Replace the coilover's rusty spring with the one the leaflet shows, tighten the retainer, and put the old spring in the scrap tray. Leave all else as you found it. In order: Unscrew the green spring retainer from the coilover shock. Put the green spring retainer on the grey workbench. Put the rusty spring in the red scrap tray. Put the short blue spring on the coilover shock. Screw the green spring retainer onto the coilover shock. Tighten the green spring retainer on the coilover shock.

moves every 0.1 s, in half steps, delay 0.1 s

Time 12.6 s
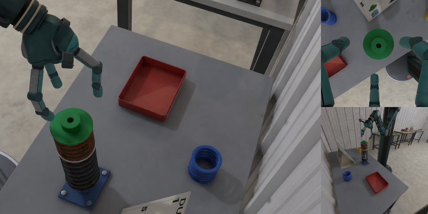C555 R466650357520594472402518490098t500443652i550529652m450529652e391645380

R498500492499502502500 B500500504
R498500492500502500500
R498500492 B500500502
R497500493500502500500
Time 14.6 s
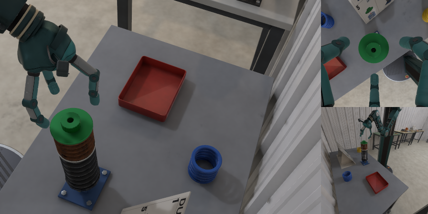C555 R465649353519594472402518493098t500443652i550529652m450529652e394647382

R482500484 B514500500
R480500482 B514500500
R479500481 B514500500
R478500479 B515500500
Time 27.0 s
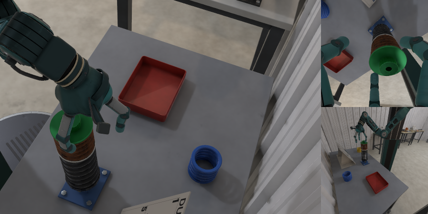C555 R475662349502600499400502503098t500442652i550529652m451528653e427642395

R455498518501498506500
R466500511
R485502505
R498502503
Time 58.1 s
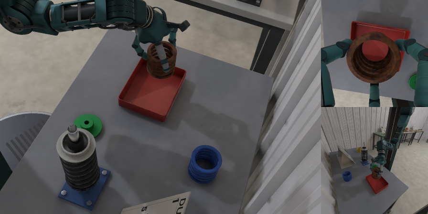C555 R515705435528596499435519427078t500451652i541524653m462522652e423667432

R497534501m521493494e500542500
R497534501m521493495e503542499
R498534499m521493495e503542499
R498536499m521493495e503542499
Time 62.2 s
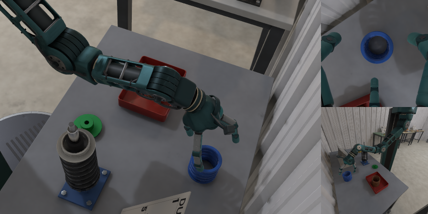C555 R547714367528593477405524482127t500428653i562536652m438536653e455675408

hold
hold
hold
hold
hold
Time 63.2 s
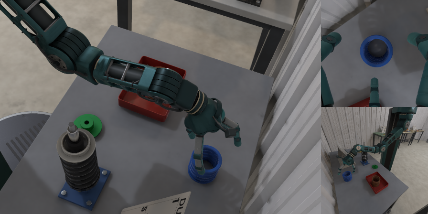C555 R548714367528593476405525483127t500428653i562536652m438536653e456674407

R501552498t500514500i490494500m509495500
R500566500i489494500m510494500
R501564498i489494500m510494500
R500560500i489494500m510494500
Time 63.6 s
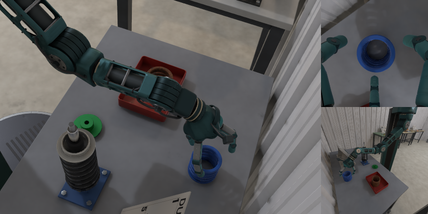C555 R548723367528593476405525483106t500440653i553531652m445532653e456674407

R498548499t500503500i489494500m510494500
R498526499t500505500i490494500m510494500
R500508500t500508500i495497500m499500500
Rt500508500i501500500
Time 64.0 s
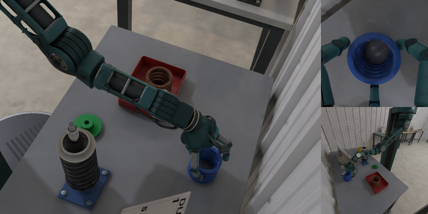C555 R548733367528593476404524483088t500445653i542524652m454526653e457673407

Rt500511500
Rt500502500i495497500m505497500
Rt500506499i485492498m515492499
Rt500512497i477488495m523488496
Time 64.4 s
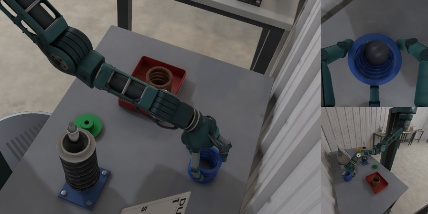C555 R548733367528593476405525483085t500452653i543525652m453527653e457673407

Rt500515497i477487494m523487495
Ri478488494m522488495
Ri478488494m522488496
Ri477488494m522489496
Ri477488494m522489496
Ri478488495m522489496
Ri478489495m522489496
Ri477489494m522489496
R500494500i477489494m522489496e497498501
R500484500i477489494m523489496e497486501
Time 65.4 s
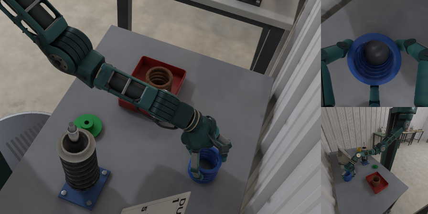C555 R548733366528593476404524483082t500452652i541524652m455526652e457673407

R500468500i477489494m523489496e497472501
R501450498i477489494m523490496e497464501
R500442500i479490495m519492497e496464502
R500442500i481491495m520492496e496464502
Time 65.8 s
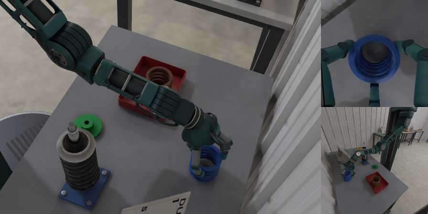C555 R548729367528593476404524483077t500453652i538522652m458524652e457668407

R499446502i481491495m520491496e496464502
R497454501i481492495m520491496e497462501
R500450500i481492495m520491496e497460501
R498454499i481492495m520491496e500460500
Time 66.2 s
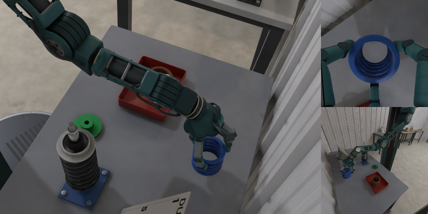C555 R548718367528593476405525483076t500453652i538522652m458525653e456660407

R500456500i481492495m520491496e500462500
R497458501i481492495m520491496e499464502
R499454502i481492495m520492496e499464502
R499456502i481492495m520492496e499462502
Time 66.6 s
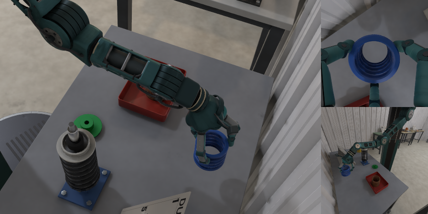C555 R548710366528593476405525483076t500453652i538522652m458524653e456651407

R499456502i481492495m520491496e499462502
R497458501i481492496m520491496e499462502
R497456501i481492496m520491496e497462501
R497456501i481492495m520491496e500460500
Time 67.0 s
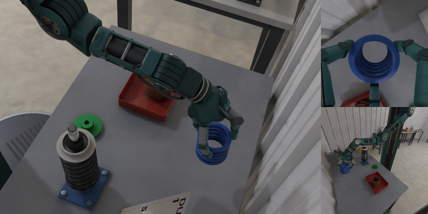C555 R548701367528593476405525483076t500453652i538522652m458524653e456643407

R499456502i481492495m520491496e500460500
R499456502i481492495m520491496e500460500
R499458502i481492495m520491496e500460500
R498468499i481492495m520491496e500460500
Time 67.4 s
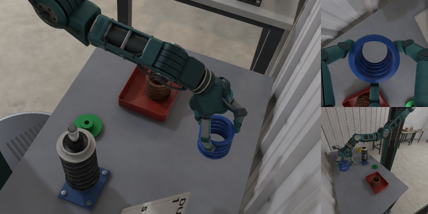C555 R548693367528593476405525483076t500453652i538522652m458524653e456634407

R497482501i481492495m520491496e501476498
Ri481492495m520491496
Ri481492495m520492496
Ri481492495m520492496
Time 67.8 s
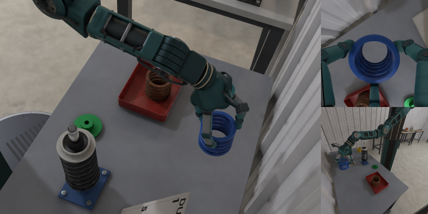C555 R548690367528593476404524483076t500453652i538522652m458524653e457629407

Ri481492495m520491496
Ri481492495m520491496
R481482497i481492495m520492496
R457466493500502500500i481492495m520492496
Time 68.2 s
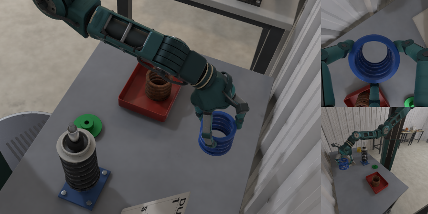C555 R548689367528593476405524483076t500453652i538522652m458524653e457629407

R428452489500506500500i481492495m520492496
R411440487500508500500i481492495m520492496
R402434486500508500500i481492495m520492496
R402434486500506500500i481492495m520492496
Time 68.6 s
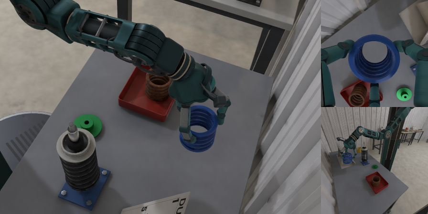C555 R533680364527593475404525487076t500453652i538522652m458525653e445639409

R403438484502506501500i481492495m520492496
R403438484502506501500i481492495m520492496
R403438484502508501500i481492495m520492496
R403440484501508503500i481492495m520492496
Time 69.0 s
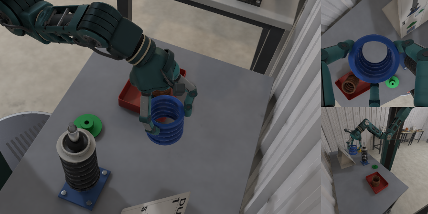C555 R512667360526593474404525491076t500453652i538522652m458525653e434646410

R402442486501506503500i481492495m520492496
R400442485502506501500i481492495m520492496
R398444484502508501500i481492495m520492496
R398446484501508503500i481492495m520492496
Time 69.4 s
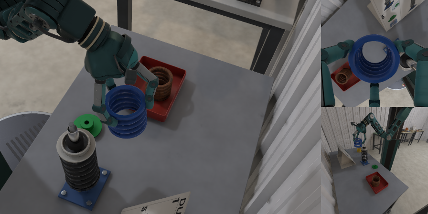C555 R491655357525593474403525497076t500453652i538522652m458525653e426649409

R400456485501506503500i481492495m520492496
R403466484502506501500i481492495m520492496
R424488488i481492495m520492496
R451508494501504503500i481492495m520492496
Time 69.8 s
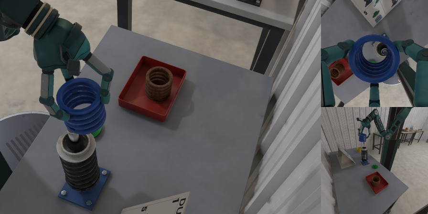C555 R470648353523593473403524501076t500453652i538522652m458525653e419649405

R477512499i481492495m520492496
R493504500i481492495m520492496
R500498500500500500500i481492495m520492496
Ri481492495m520492496
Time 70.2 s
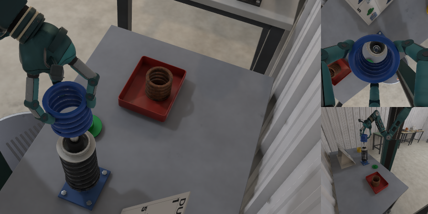C555 R466650353521594473403523503076t500453652i538522652m458525653e416650406

Ri481492495m520492496
Ri481492495m520492496
Ri481492495m520492496
R496492502i481492495m520492496
Ri481492495m520492496
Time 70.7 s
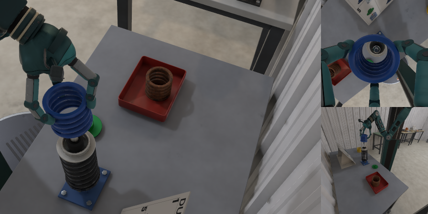C555 R466650353521594473403523503076t500453652i538522652m458525653e416650406

Ri481492495m520492496
Ri481492495m520492496
Ri481492495m520492496
R499502502i481492495m520492496
R502522501499500504500i481493495m520492496
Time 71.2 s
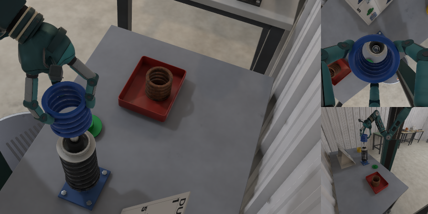C555 R466650353522594473403523503076t500453652i538522652m458525653e416650406

R502546501499500509500i481493495m520492495
R502560501i481493495m520492495
R501566503499500504500i481493495m520492495
R498560503i481493495m520492496
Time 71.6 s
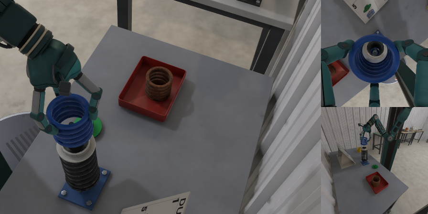C555 R466661352517595473402519503076t500453652i538522652m458524652e414652411

R498550503i481493495m520492496
R499534502i481493495m520492496
R499522502i481493495m520492496
R499516502i481493495m520492496
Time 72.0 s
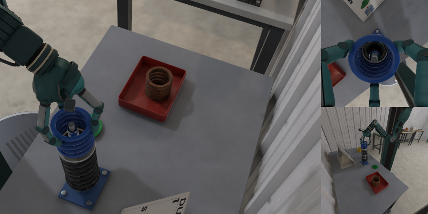C555 R466672353516595472402518503076t500453652i538522652m458525652e411654417

R499514502i481493495m520492496
R499506502i481493495m520492496
Ri481493495m520492496
Ri481493495m520492496
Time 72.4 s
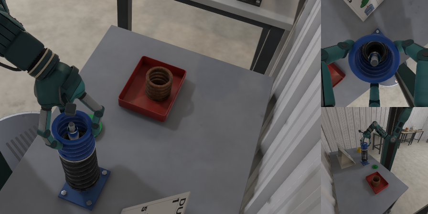C555 R466675352517595472402518503076t500453652i538522652m458524652e410655419

Ri481493495m520492496
R499502502t500508499i487495498m513495498
R499500502t500502500i497499500m503499500
R499498502t500499500i501500500m499500500
R500496500t500499500i501501500m499501500
R500486500t500498500i501501500m498501500
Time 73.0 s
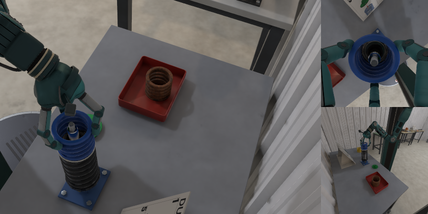C555 R466675353516595473402518503079t500452652i539522653m457525652e410655419

R499462502t500498500i501501500m498501500
R499440502t500493500i507504500m495503500
R499428504t500489500i512507499m491505500
R500432512502500501500t500491500i510506500m493504500
